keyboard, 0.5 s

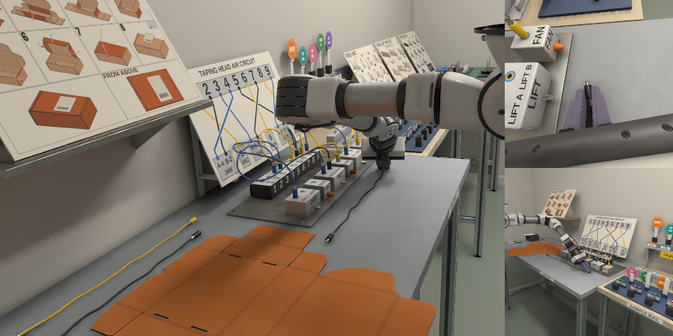R 340 442 1311, 20 70 68, 96 -1 -27, 10. Base. Camera 458, -3 30 95, 100 9 0

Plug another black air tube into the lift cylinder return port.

> d5 r14 e1 x10
